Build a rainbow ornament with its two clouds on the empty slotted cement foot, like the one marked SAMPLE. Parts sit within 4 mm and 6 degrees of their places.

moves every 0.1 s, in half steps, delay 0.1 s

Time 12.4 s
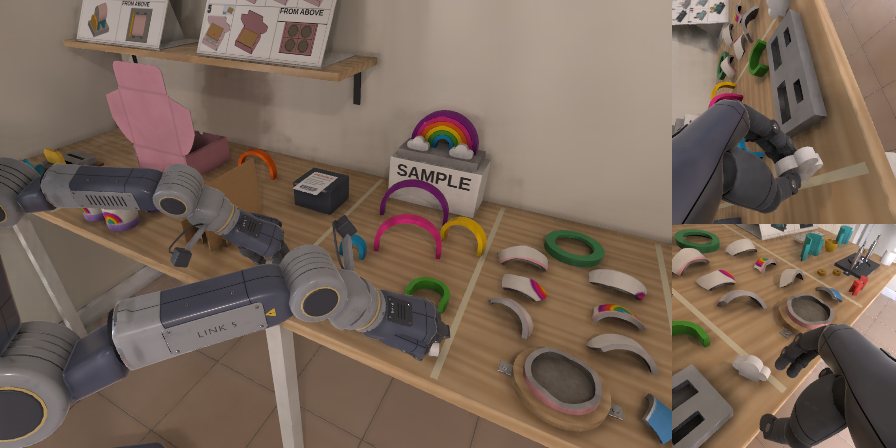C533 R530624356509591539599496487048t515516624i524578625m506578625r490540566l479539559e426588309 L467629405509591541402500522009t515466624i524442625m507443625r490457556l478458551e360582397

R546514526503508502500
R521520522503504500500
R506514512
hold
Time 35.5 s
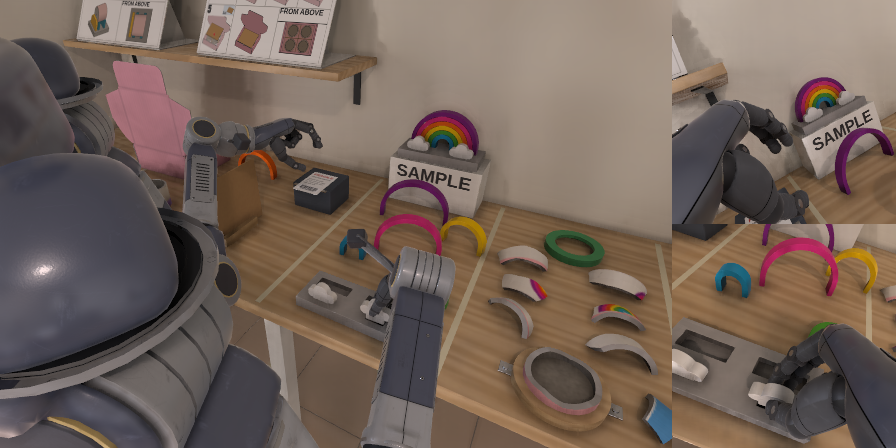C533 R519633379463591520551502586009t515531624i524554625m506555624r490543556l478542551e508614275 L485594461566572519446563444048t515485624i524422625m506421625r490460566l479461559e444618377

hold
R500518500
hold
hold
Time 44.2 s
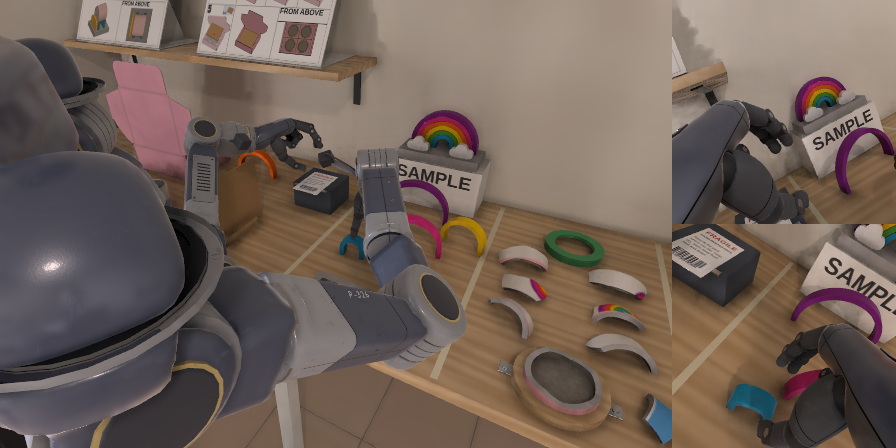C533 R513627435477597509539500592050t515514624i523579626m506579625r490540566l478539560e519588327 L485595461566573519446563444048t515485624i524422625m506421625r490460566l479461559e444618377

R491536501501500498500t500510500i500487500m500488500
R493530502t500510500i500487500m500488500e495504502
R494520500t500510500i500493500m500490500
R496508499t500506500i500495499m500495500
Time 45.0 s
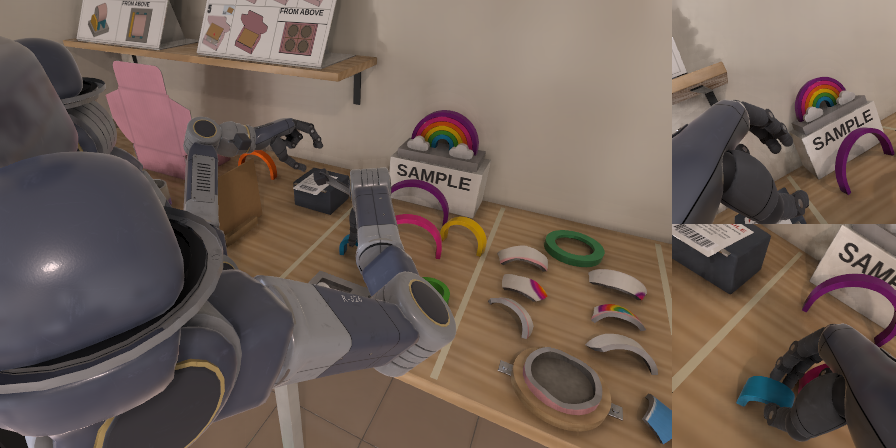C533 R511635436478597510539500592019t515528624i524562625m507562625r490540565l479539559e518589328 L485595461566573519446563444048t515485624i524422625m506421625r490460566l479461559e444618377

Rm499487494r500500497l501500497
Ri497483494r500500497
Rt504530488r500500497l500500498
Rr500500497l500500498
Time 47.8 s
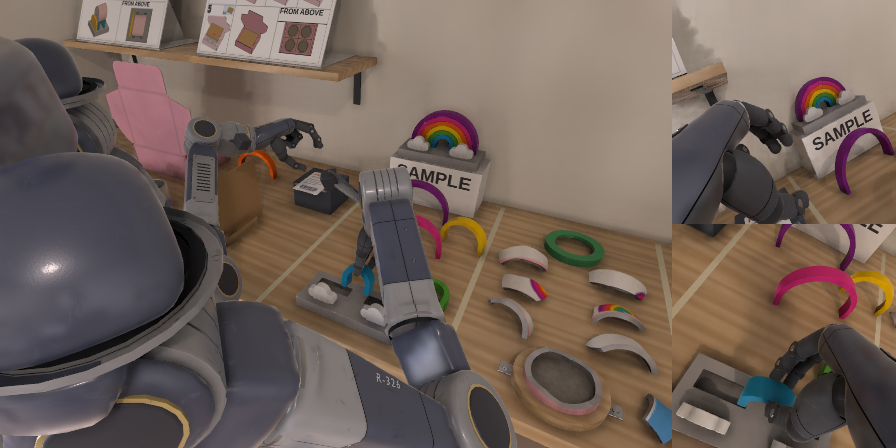C533 R513624396469595499551518584018t515528624i524561625m506562625r490543556l478542551e526597301 L485595461566573519446563444048t515485624i524422625m506421625r490460566l479461559e444618377

hold
hold
hold
R500504500
R500510500
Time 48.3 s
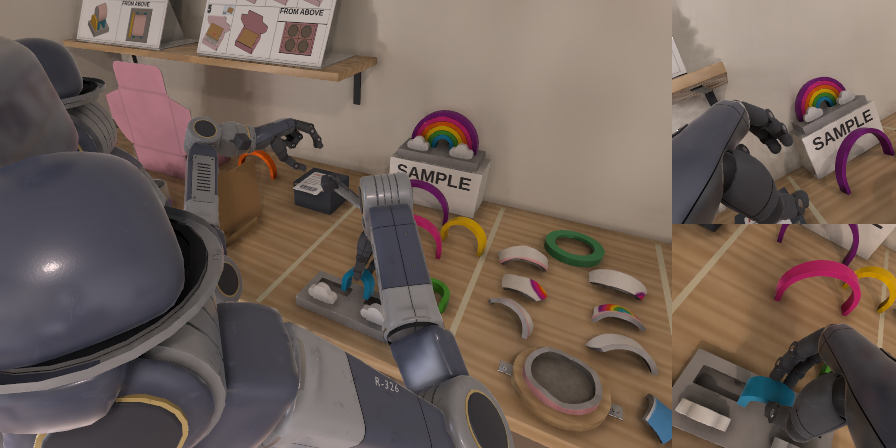C533 R513626395469595498551518584018t515528624i524561625m506562625r490543556l478542551e525598300 L485595461566573519446563444048t515485624i524422625m506421625r490460566l479461559e444618377

R498512499
R501510498
R501506498501500498500
R500504500
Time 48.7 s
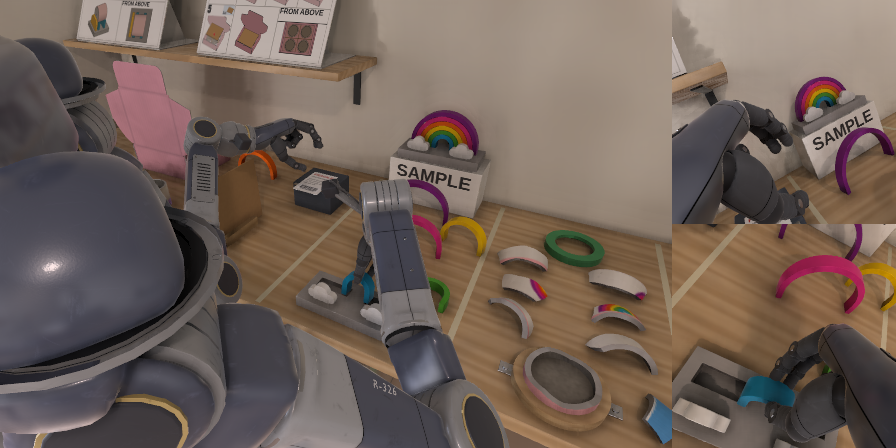C533 R513628395469595498551518584018t515528624i524561625m506562625r490543556l478542551e525599299 L485595461566573519446563444048t515485624i524422625m506421625r490460566l479461559e444618377

R500502500
R499502502
R501500503
R501500503503500499500
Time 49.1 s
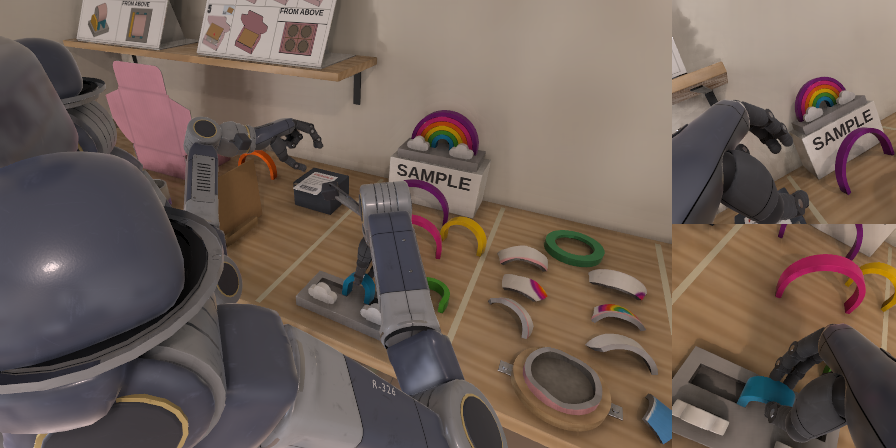C533 R513629396469595498551518584018t515528624i524561625m506562625r490543556l478542551e525599300 L485595461566573519446563444048t515485624i524422625m506421625r490460566l479461559e444618377

R498502495511500493500
R492506487519500490500
R491508484519500488500
R492508487519500488500e476526460
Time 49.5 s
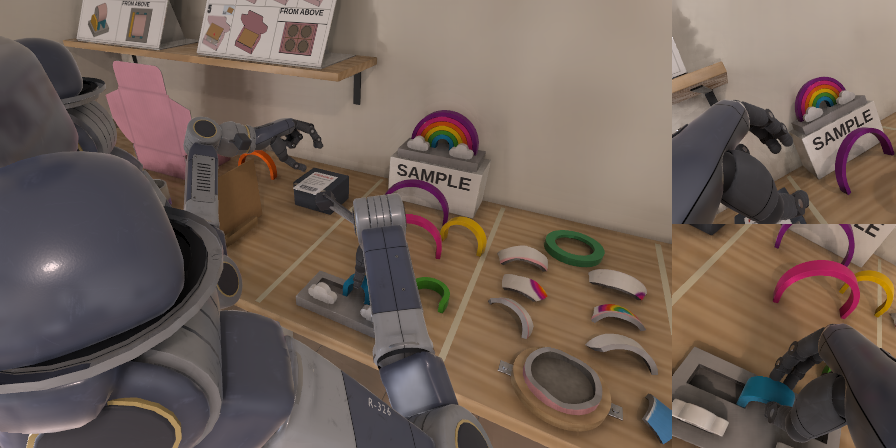C533 R513630395475596507552507585018t515528624i524561625m506562625r490543556l478542551e522603295 L485595461566573519446563444048t515485624i524422625m506421625r490460566l479461559e444618377

R494506494
R497504497
R498502499500500500500
hold
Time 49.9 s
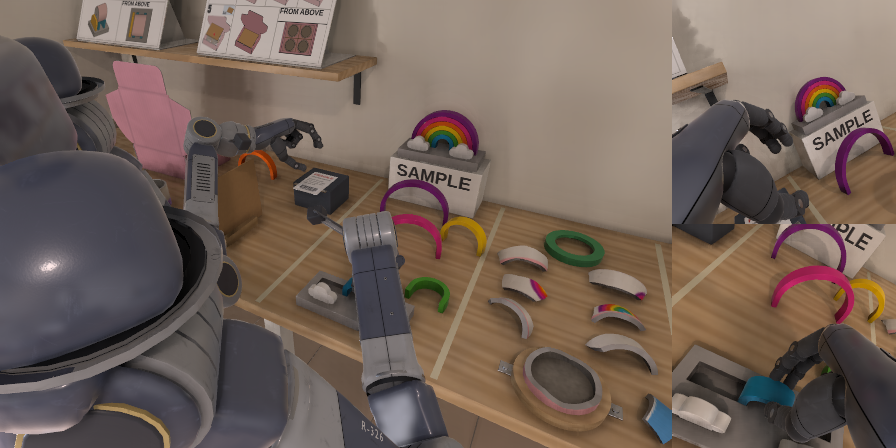C533 R512631394479597514552499585018t515528624i524561625m506562625r490543556l478542551e519606290 L485595461566573519446563444048t515485624i524422625m506421625r490460566l479461559e444618377

hold
Rt503522493i498488496m500491497 L514506486499500502500t500499500e499502485
Rt501507498i499496499m500497499 L529516472499502502500t500494500i500502500m500502500r500500499e489506471
Rt500499500i500501500m500501500 L545522459498506506500t500499500i501500500m501500500r500499500
Rt500498500i500502500m500502500 L556526450497508509500t500495500i500503500m500503500r500500499
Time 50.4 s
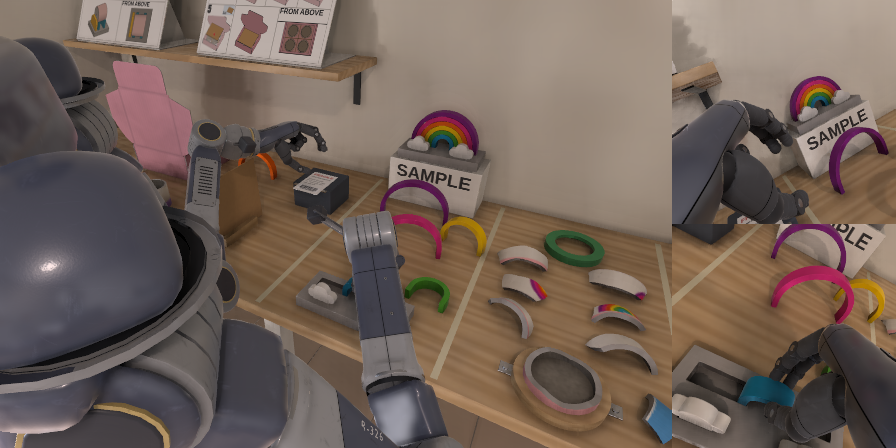C533 R512631394479597514552499585020t515527624i524562626m506562625r490543556l478542551e519606290 L490597457565574517445562445044t515482625i524423625m506422625r490460566l479461559e442619372

Rt500497500i500503500m500503500 L565528443496514511500t500502500i500501500m500501500r500500501
R499498497t500497500i500504500m500504500 L569530438493518514500i499500500
R501486496t500490500i500513500m500512500r500498503l501498503 L571528434491520518500i500499500e522490487
R505470491t500485500i500519500m500518500r500497504l500499503 L571526432490522522500e536482489
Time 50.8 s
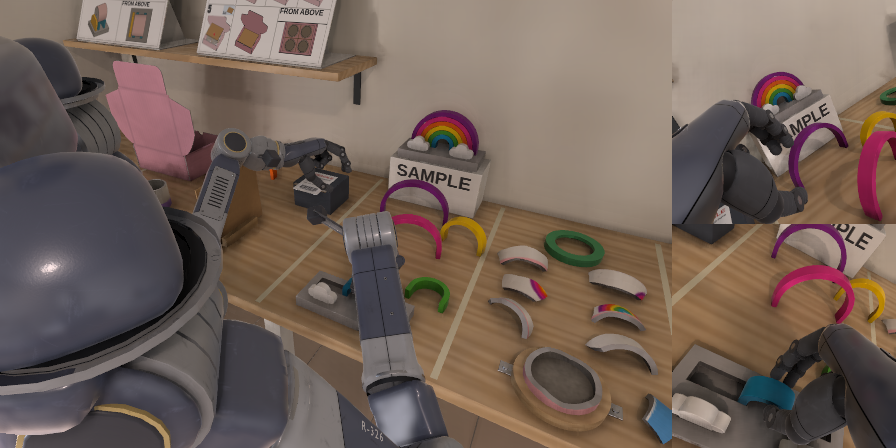C533 R512631394479597514552500585028t515524624i524566626m506566625r490543556l478542551e519606290 L505604444559581507433553449044t515483625i523424625m506424625r490460566l479461559e441619367

R514462478502504501500t500488500r500499505l500499504 L571526432487520523500e538480490
R526460463506510500500r500499503l500499502 L569526433486516521500e536480489
R539466440508514501500l501498504 L567528431484514520500e533480486
R548472420508518503500r500500502 L569530433484510520500e531478486
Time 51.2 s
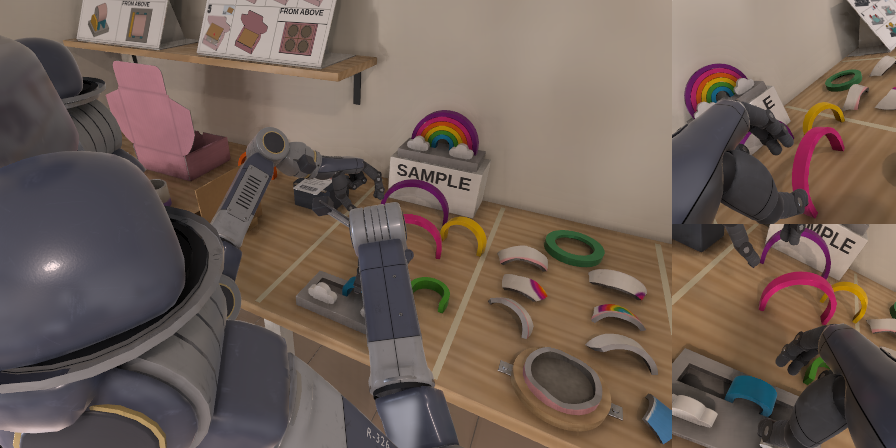C533 R517623388479596518556497583058t515510624i524583626m506583625r490541561l478540555e519607282 L520611429544589491418536455045t515483625i524423625m506424625r490460567l479461559e449615365

R550474409508518503500r500500502l501499503 L572534437483506517500e533476486
R548476409506518500500r500500502 L572538443483504517500e536474488
R548474409504518499500r500500502l500500502 L575542451483506517500
R547472411502518501500r500500502 L576544459481506517500
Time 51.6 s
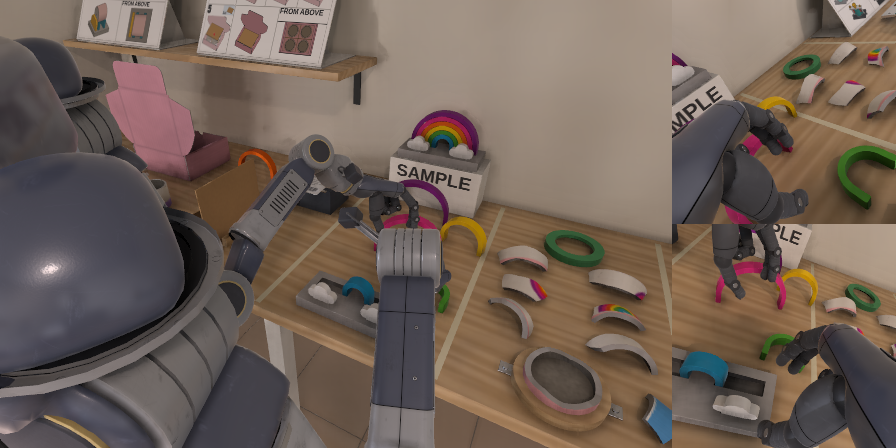C533 R529617368481595526568493573059t515510624i524584626m506583625r490540564l479539559e509611267 L536620415530592476412517456045t515483625i524423625m506424625r490460567l479461559e457609362

R545470410499518502500r500500502e475498453 L568546469483506513500
R543468409497518501500e481492453 L559546479486508510500
R545466410499520502500e485488459 L540540485491506507500
R545466412499520504500e490486462 L520530490494504504500
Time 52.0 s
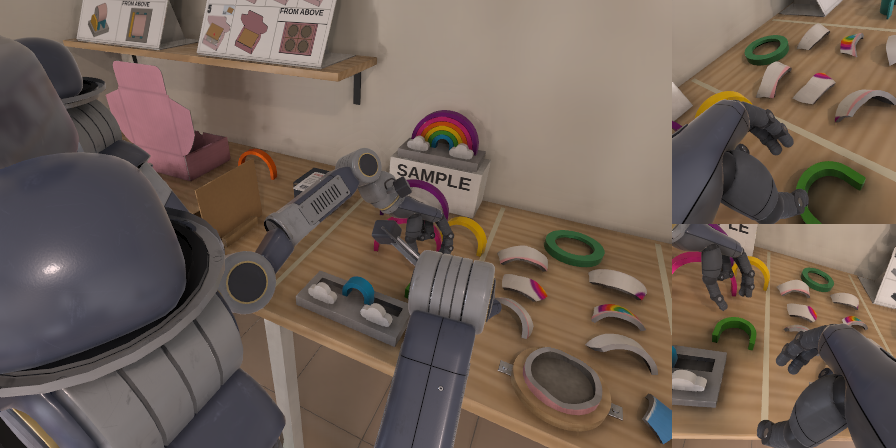C533 R538611351484594529577493564059t515510624i524584626m506583625r490540566l479539560e504611259 L550629408519591464408503460045t515483625i524423625m506424625r490460567l479461559e463604365

R545464412498520506500e498482465 L508516496
R546464413500520506500e502478465 L500504500498500499500
R546464413500518506500
R546464414500518506500 L497498501
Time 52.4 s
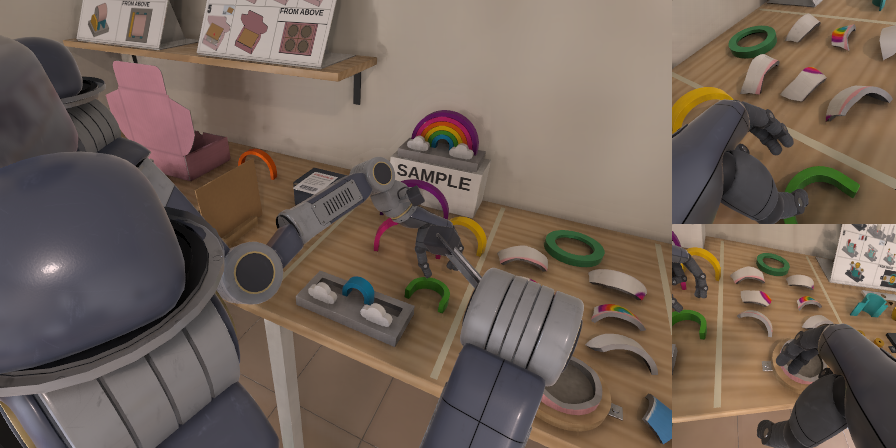C533 R551603328486594532587496549059t515510624i524584626m506583625r490540566l479539560e502606248 L553633406516591461408500462045t515483625i524423625m506424625r490460567l479461559e465603366

R543466422500514506500
R539472433501510504500
R530478447501506503500e504478478
R520484463500504500500
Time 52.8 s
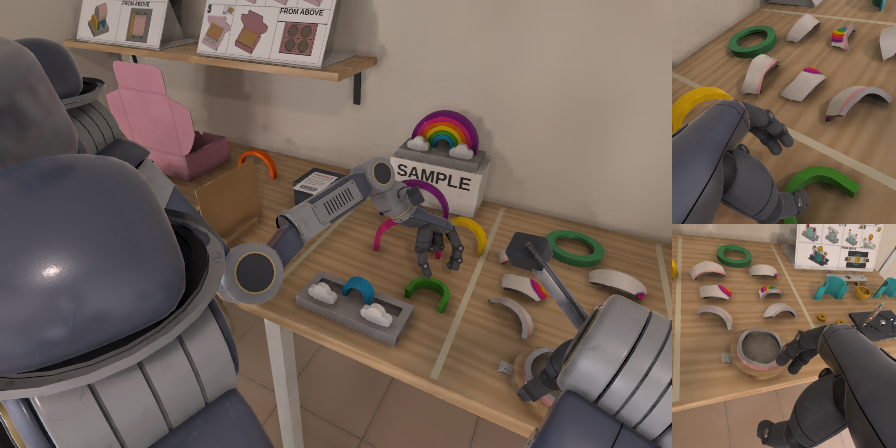C533 R560596312485593534591500541059t515510624i524584626m506583625r490540566l479539560e503601243 L553633406516591461408500462045t515483625i524423625m506424625r490460567l479461559e465602366

R509490480
hold
hold
hold
hold
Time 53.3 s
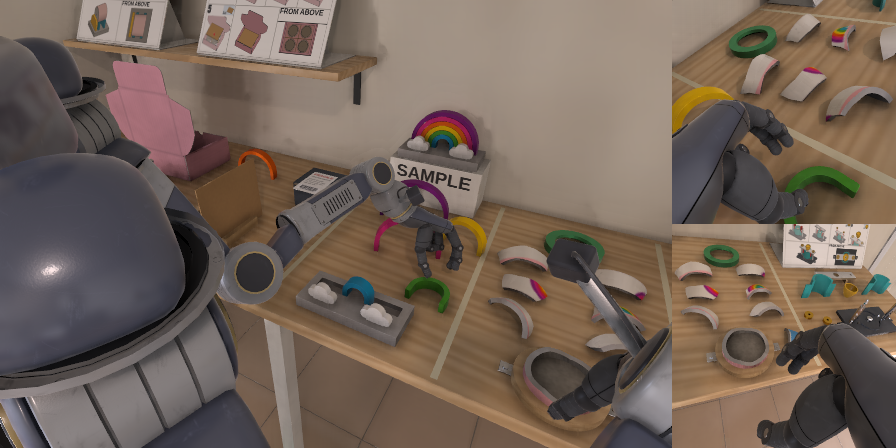C533 R562595308485593534592500539059t515510624i524584626m506583625r490540566l479539560e503600242 L553633406516591461408500462045t515483625i524423625m506424625r490460567l479461559e465602366

hold
R494498504 L497498501
hold
hold
L497498501
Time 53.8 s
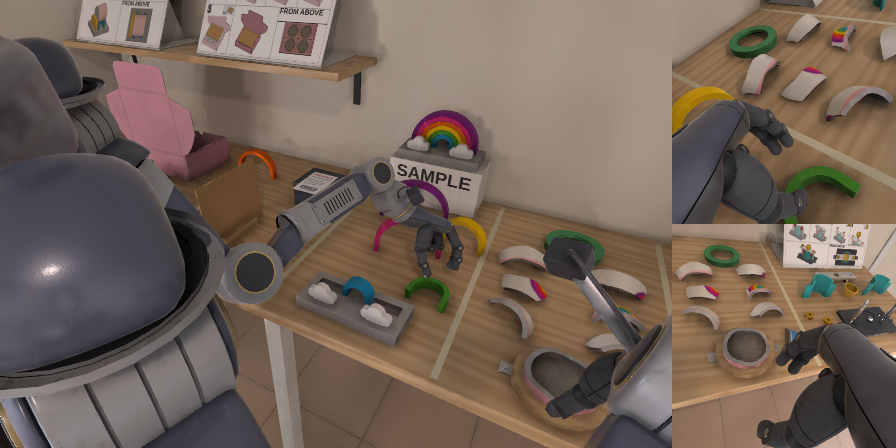C533 R562595309485593534592500539059t515510624i524584626m506583625r490540566l479539560e503600242 L553633407516591461408500462045t515483625i524423625m506424625r490460567l479461559e465602366

hold
Lt500496500i500503500m500503500
L498510495t500495500i500505500m500505500
L502522490t500495500m500505500
L503532486t500495500i500505500m500505500
L504534484t500495500i500505500m500505500
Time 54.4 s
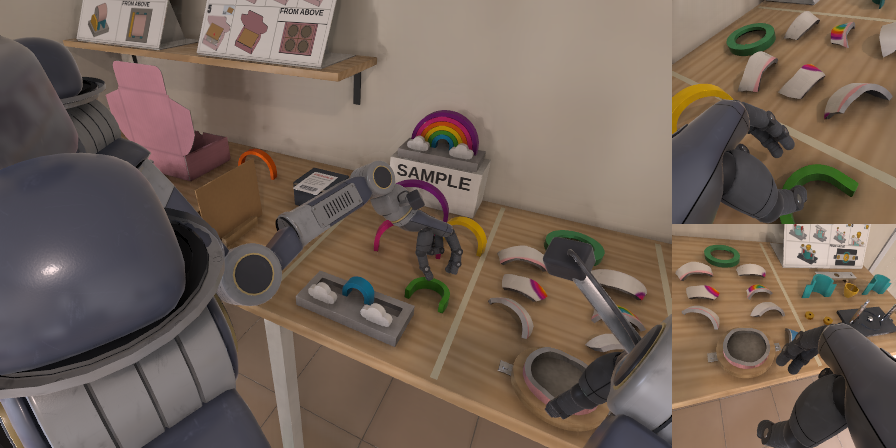C533 R562595309485593534592500539059t515510624i524584626m506583625r490540566l479539560e503600242 L554636405516591461408500462036t515479625i524428625m506428625r490460567l479461559e464603366

L503528486t500495500i500505500m500505500
L501520492t500495500i500505500m500505500
L499510496t500495500i500505500m500505500
Lt500495500i500505500m500505500
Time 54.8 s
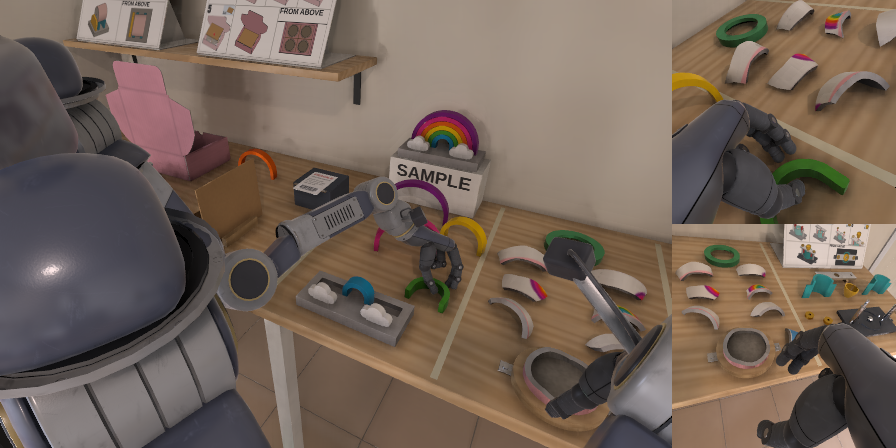C533 R562595309485593534592500539059t515510624i524584626m506583625r490540566l479539560e503600242 L555643402516591461408500462023t515473625i524434625m506435625r490460567l479461559e462605365

Lt500495500i500505500m500505500
Lt499495500i500505500m500505500
Lt499495500i500505500m500505500
Lt500495500i500505500m500505500
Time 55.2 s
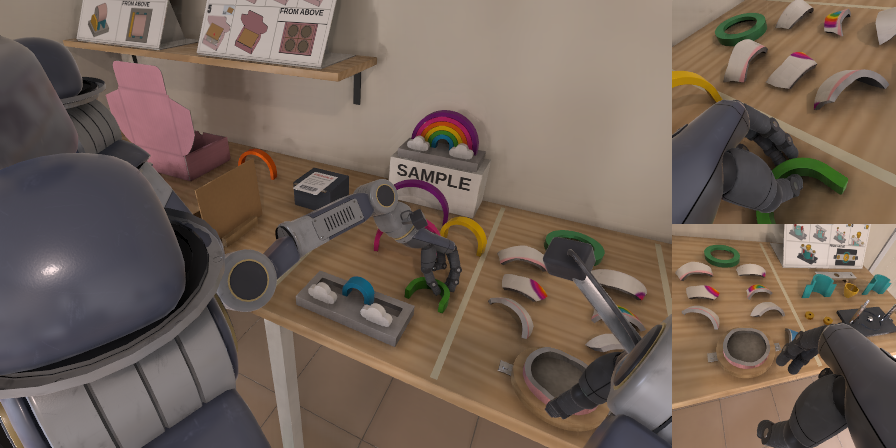C533 R562595309485593534592500539059t515510624i524584626m506583625r490540566l479539560e503600242 L555643402516591461408500462011t515467625i524441625m506441625r490460567l479461559e462605365

Lt500499500i500505500m500505500
Lt500495498i499502499m500502499r500500499
Lt502483494i498507497m500507496r500500498l500500499
Lt503471488i497511495m499511494r500500497l500500497
L497490501t504468485i497514493m499514492r500500497l501500497
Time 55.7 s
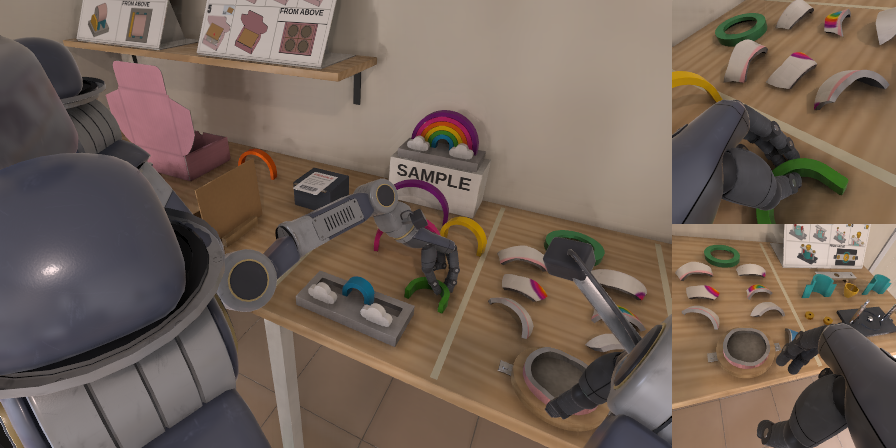C533 R562595309485593534592500539059t515510624i524584626m506583625r490540566l479539560e503600242 L555643402516591461408500462006t515465624i523444625m507444625r490460565l479461559e462605365

L497482501t504469486i497515494r500500497
L498472499t504470486r500500497l501499498
L498464499m498515492r500500497l500500498
L498466499r500500497l500500498
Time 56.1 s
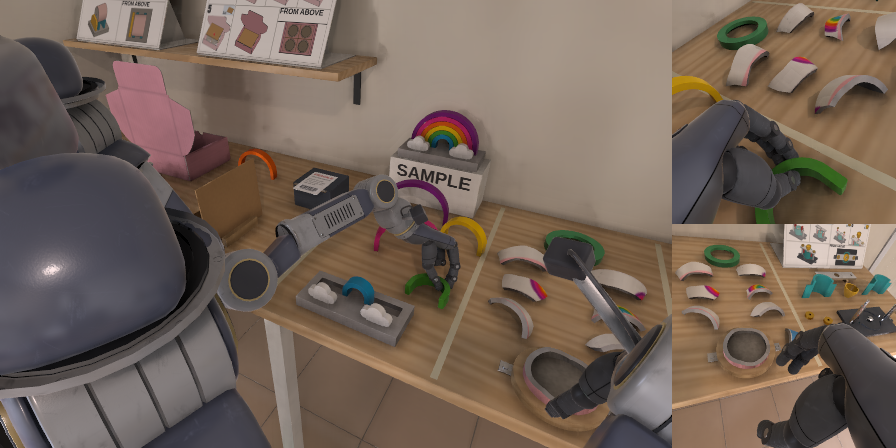C533 R562595309485593534592500539059t515510624i524584626m506583625r490540566l479539560e503600242 L555639402516591461408500462005t515464624i523444625m508444625r491460562l479461556e463604365

L497472501i498514494r500500497l500500498
L496482501
hold
L498498499i498512495r499499498l500499498
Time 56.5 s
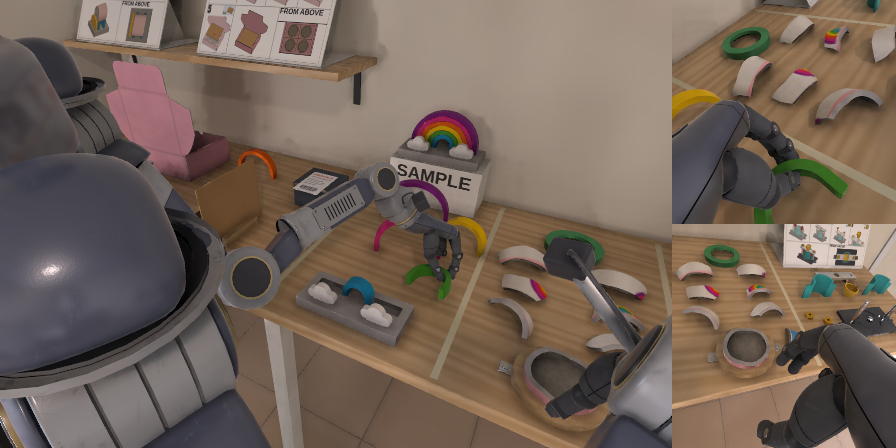C533 R562595309485593534592500539059t515510624i524584626m506583625r490540566l479539560e503600242 L555634402516591461408500462004t515464624i523445625m510444625r491460559l479460553e464603365

hold
hold
L498486499506500496500m495516491r500498499l500499499
L498472495512502491500e495502483
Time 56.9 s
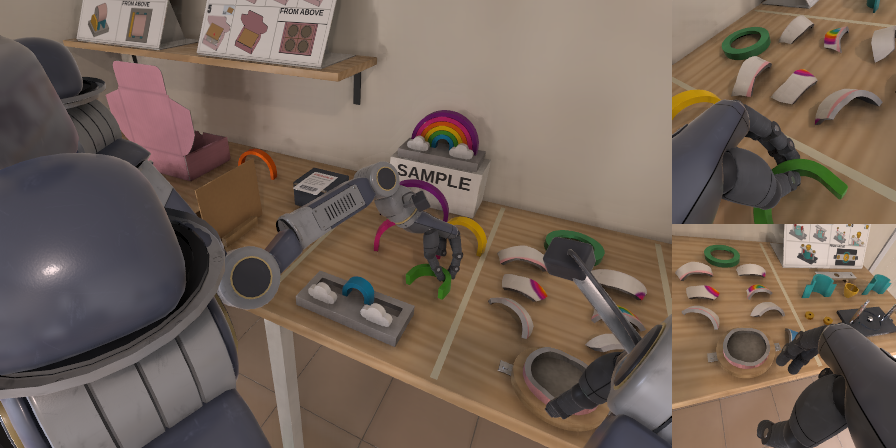C533 R562595309485593534592500539059t515510624i524584626m506583625r490540566l479539560e503600242 L555634402516591461408500462004t515464624i524445625m510444625r490460557l479459551e464603365

L499470491516504485500
L500472489520504480500
L498476487523506477500t505469486r500499499
L499478485526506475500
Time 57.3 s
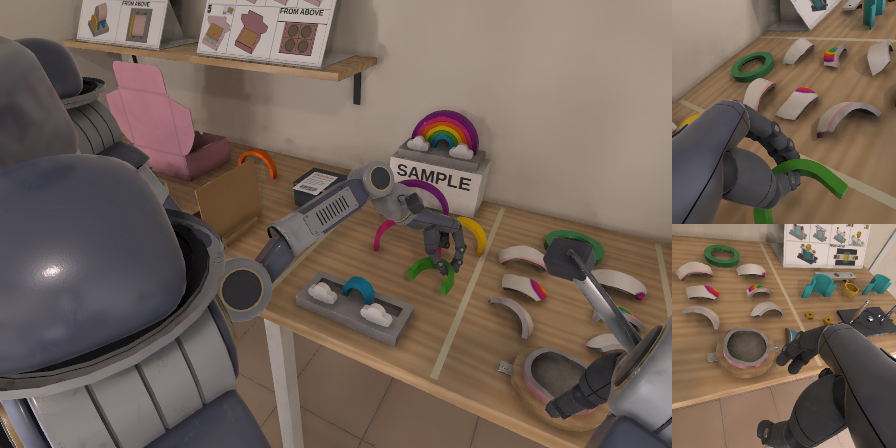C533 R562595309485593534592500539059t515510624i524584626m506583625r490540566l479539560e503600242 L556628401526592472408515464004t515464624i524445625m509444625r490458556l478459551e460606361

L501482485527506473500
L501484485525506473500
L501488485524506475500
L501490485526506475500
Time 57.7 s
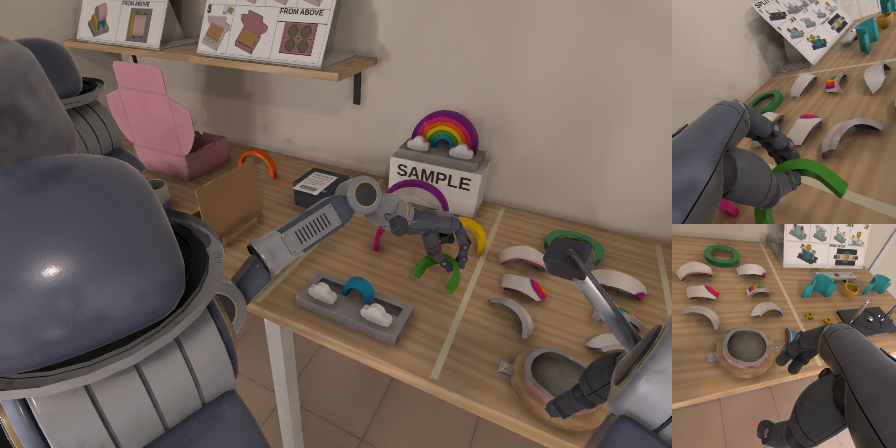C533 R562595309485593534592500539059t515510624i524584626m506583625r490540566l479539560e503600242 L557624398543590489412539474004t515464624i524445625m509444625r490457556l478459551e451613358

L502490484527504473500
L502490484527504473500
L502492484526504475500
L501494485526502475500t505469485i498511495m496517490
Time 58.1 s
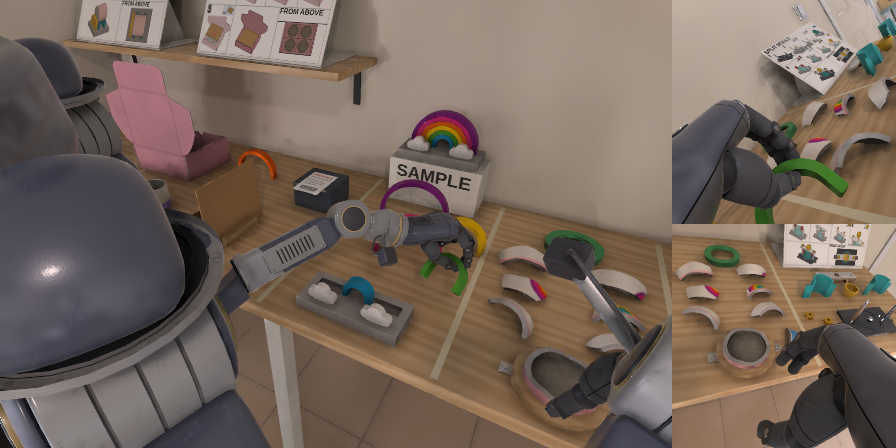C533 R562595309485593534592500539059t515510624i524584626m506583625r490540566l479539560e503600242 L559621395561579506422562490004t516464624i524445625m509444625r490457556l478459551e438619360

L502494484527500473500
L502494482527500473500i497512495m498515491
L501498479526494475500m502509496
L501502475525488477500t501470486i496515494
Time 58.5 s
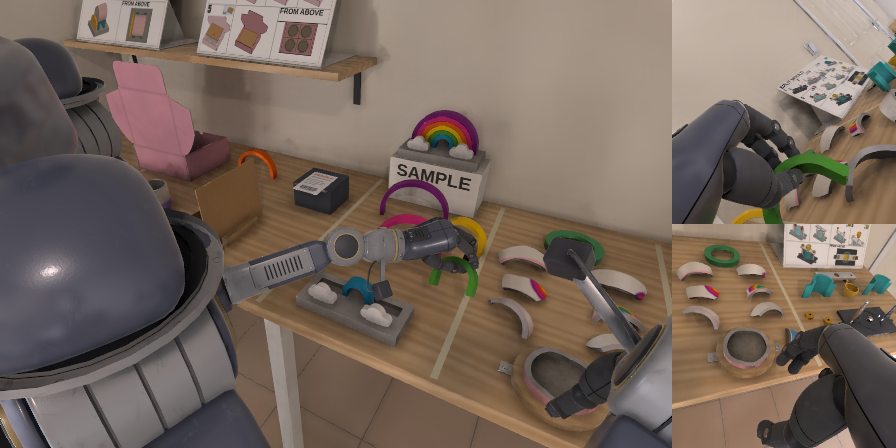C533 R562595309485593534592500539059t515510624i524584626m506583625r490540566l479539560e503600242 L560620392574565519434575503003t519463624i525443626m504447623r490457556l478459551e432622364

L497502461525482479500t498471486i497516493m497513493
L489506454520476480500t498472487i497517493m499512493e486496457
L480514438520476480500m501511494e484496467
L474520437521474482500m502509496
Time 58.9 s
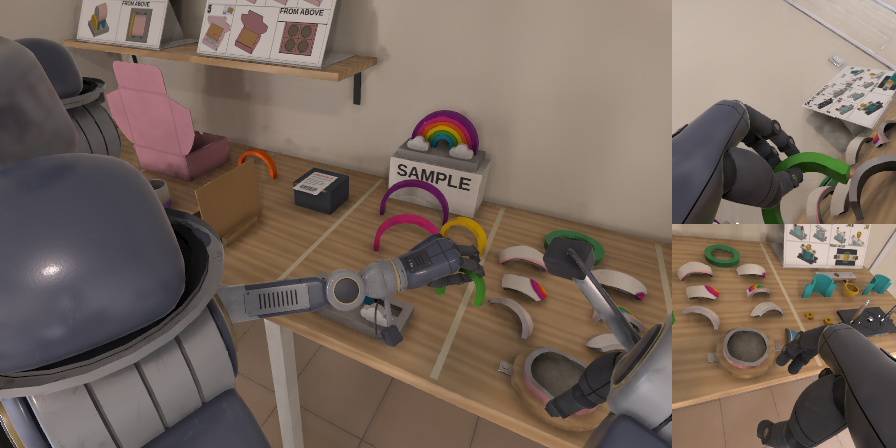C533 R562595309485593534592500539059t515510624i524584626m506583625r490540566l479539560e503600242 L559621383579544543447584509003t519463624i526442626m504447624r490457556l478459551e427622357

L474522435521478482500t498471487i495515494m500510495
L476526442519482483500m499512494
L481528457516486486500
L488526474510492491500i497517493
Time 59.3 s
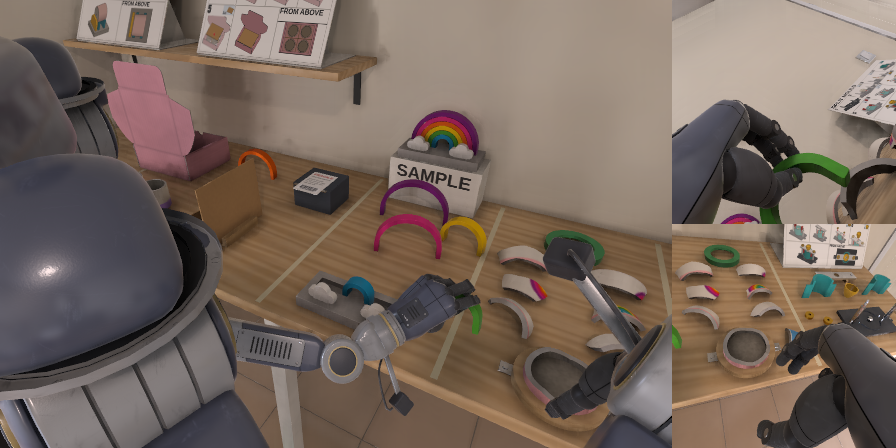C533 R562595309485593534592500539059t515510624i524584626m506583625r490540566l479539560e503600242 L555625371576528559456588515003t518462624i524442626m504445625r490457556l478459551e427621354

L493516489506496494500
hold
Lt498471487i496515494m502511494
hold
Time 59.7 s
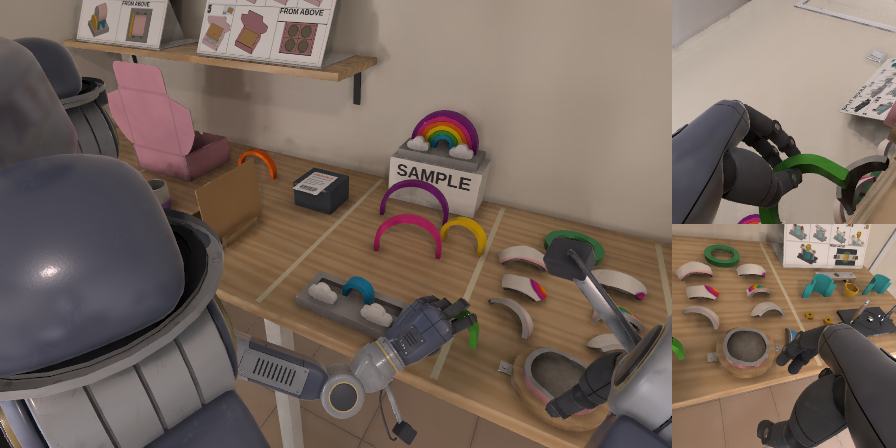C533 R562595309485593534592500539059t515510624i524584626m506583625r490540566l479539560e503600242 L553629368574521563459590518003t518463624i526443626m504446625r490457556l478459551e429620352

hold
L498500499502500501500t497471486m499513493
L498502499506500502500
L498504499508500503500
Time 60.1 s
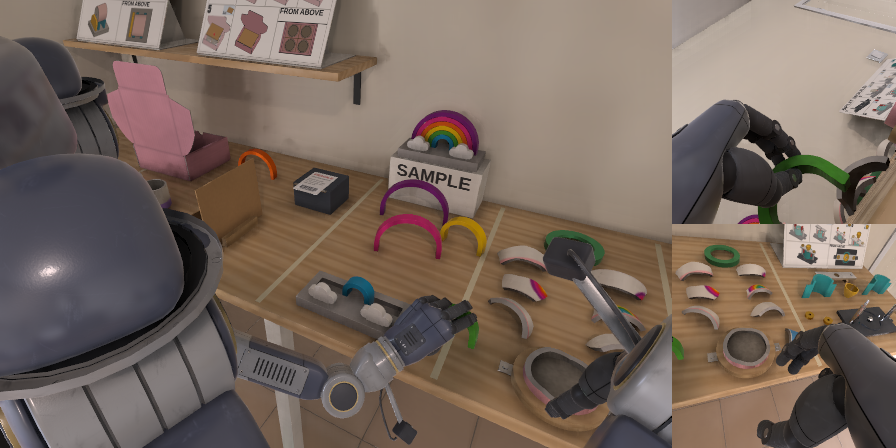C533 R562595309485593534592500539059t515510624i524584626m506583625r490540566l479539560e503600242 L553629368574521564459589519004t517463624i525443626m506445625r490457556l478459551e429620352

L497506501509500503500
L497504501509500503500
L496504499509500503500
L496504499510500502500
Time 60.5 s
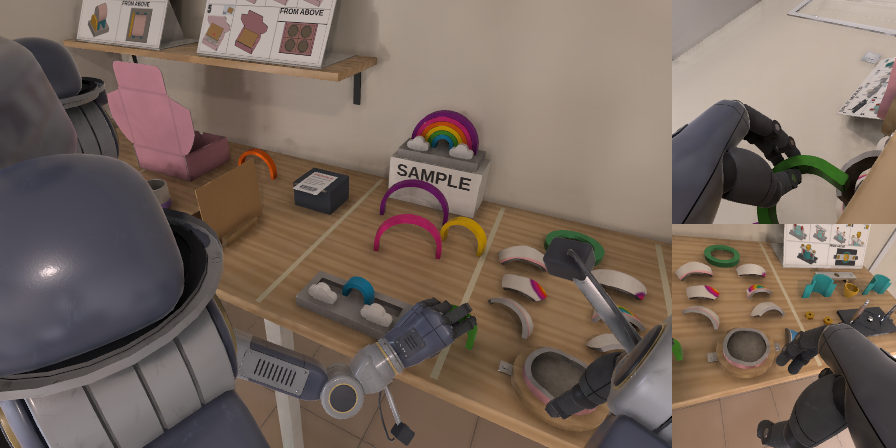C533 R562595309485593534592500539059t515510624i524584626m506583625r490540566l479539560e503600242 L553630368574518565456586525004t517463624i525443626m506445625r490457556l478459551e429620353

L497504501510500502500
L497506501508498503500
L497506501506498502500
L498504499506500502500
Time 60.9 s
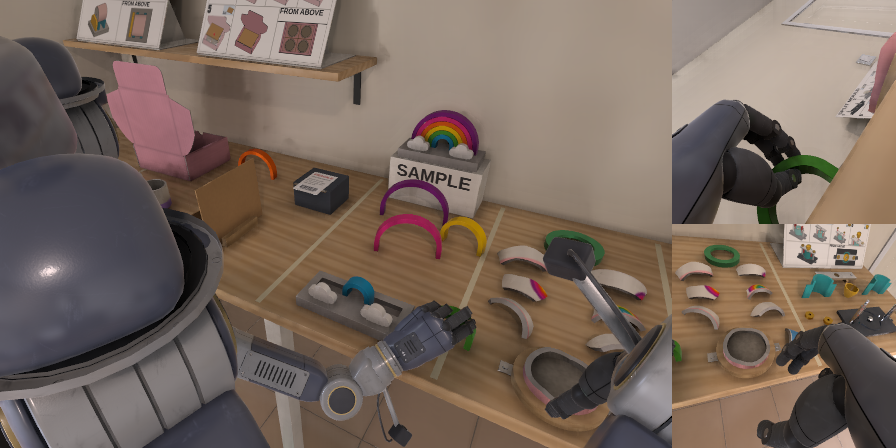C533 R562595309485593534592500539059t515510624i524584626m506583625r490540566l479539560e503600242 L553632368573515567455584530004t517463624i525443626m506445625r490457556l478459551e430620353

L498506499
L497510501502500501500t497472486i495515493
L497508501
L497506501
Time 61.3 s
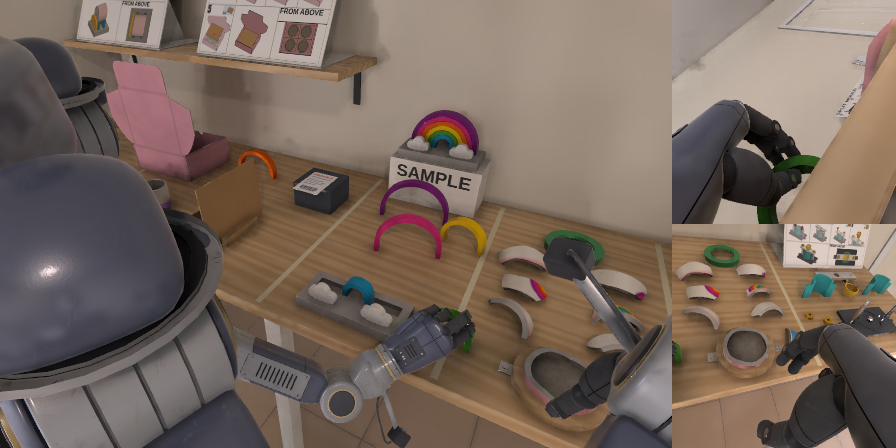C533 R562595309485593534592500539059t515510624i524584626m506583625r490540566l479539560e503600242 L553633368573514567454583533004t516463624i524443625m506445625r490457556l478459551e431620354

hold
R497500501
hold
Lt497478491i498513495m500511495
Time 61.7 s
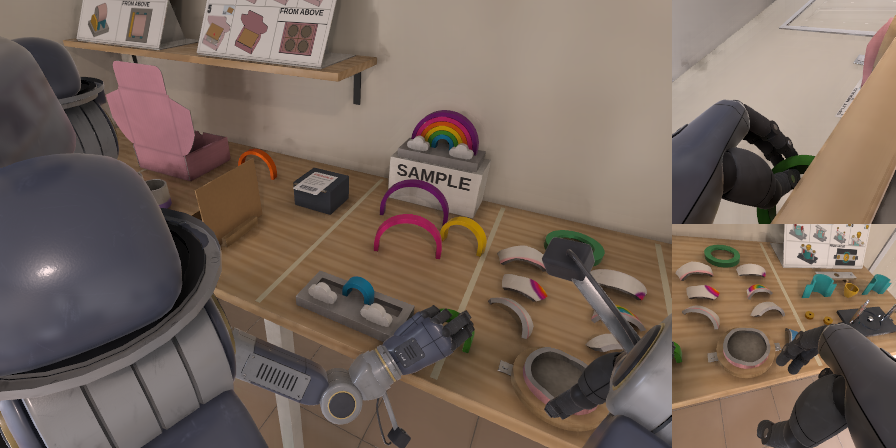C533 R562595309485593534592500539059t515510624i524584626m506583625r490540566l479539560e503600242 L553634368573514567454583533004t516462624i523443625m505444625r490457556l478459551e431620354

Lt499491497i500505498m500504498
Lt500501500i500499500m500499500
Lt500502500i500498500m500498500
Lt500503500i499497500m500497500
Lt500504500i500497500m500497500
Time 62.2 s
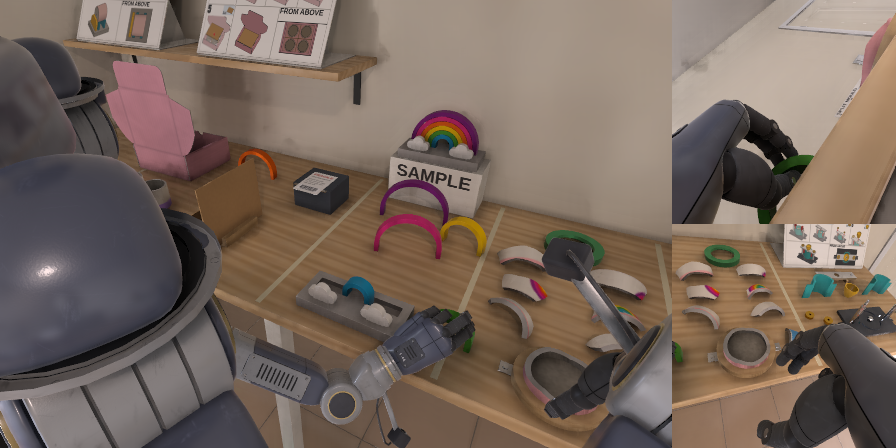C533 R562595309485593534592500539059t515510624i524584626m506583625r490540566l479539560e503601242 L553634368573514567454583533009t516465624i523440626m506442626r490457556l478459551e431620354

Lt500511500i500489500m500488500r500501502l501502502
Lt500518500i501482500m500480499r500502506l500502505
Li501485500m500484500r500501504
Lr500501507
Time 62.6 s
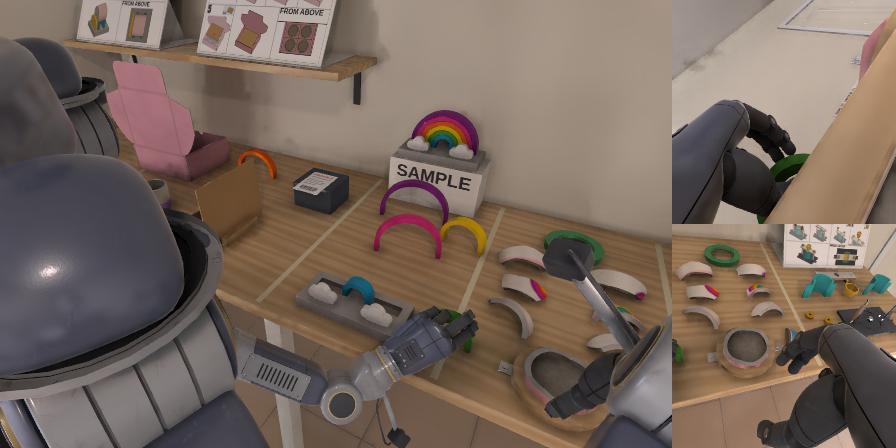C533 R562595309485593534592500539059t515510624i524584626m506583625r490540566l479539560e503601242 L553634368573514567454582532037t516478624i523426626m506426625r490459559l478461554e431620354

Ll500499503
Lr500501505
Lm501500500l500500502
hold
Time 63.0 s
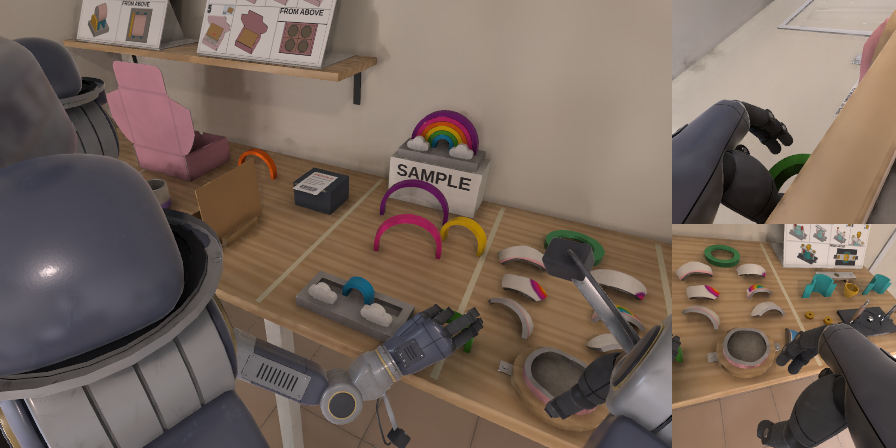C533 R562595309485593534592500539059t515510624i524584626m506583625r490540566l479539560e503600242 L553634368573514567454583532048t516484624i524421626m506422625r490460566l478460558e431620354

Ll501501502
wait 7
L496498499
L488498491
R497498503 L478494484
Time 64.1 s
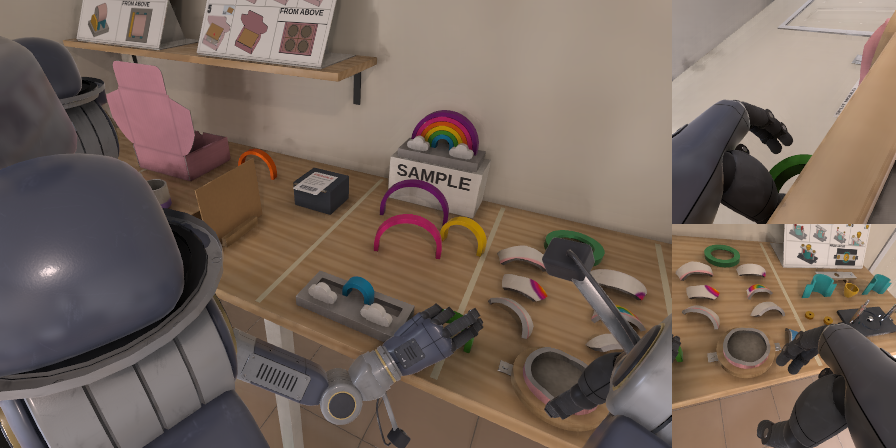C533 R562595309485593534592500539059t515510624i524584626m506583625r490540566l479539560e503601242 L552634367573514567454583532048t516484624i524421626m507422625r490460566l479461559e430620354

R496506518500498500500 L468488471498500499500
R493516538500494500500 L465478466496498501500t499500500
R491526561502490501500 L485452482490490503500
R491532578502484501500 L509426505484484503500
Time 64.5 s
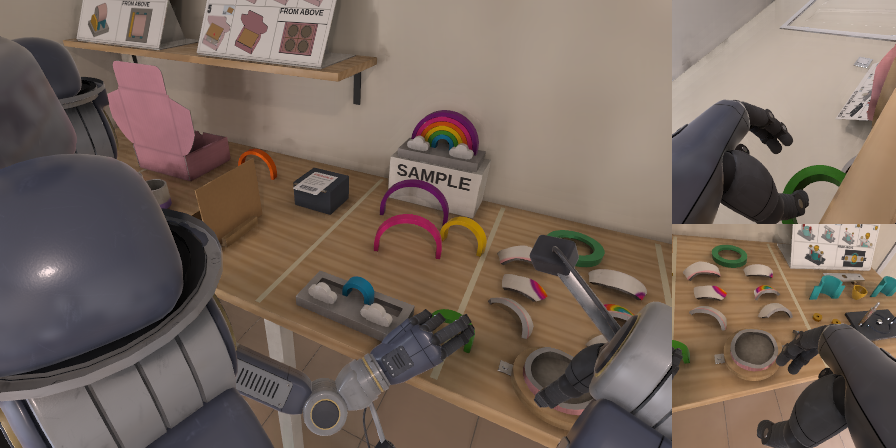C533 R561598317483592534590500544059t515510624i524584626m506583625r490540566l479539560e505602245 L547628362570518569452583528048t515484624i524421626m507422625r490460566l479461559e424621352

R493538589502476501500e525506530 L520414528482484502500
R491540597504470501500e531500532 L517414548484486503500
R491536601504466501500 L507418564486488503500
R493534602506466502500 L496422575487490502500
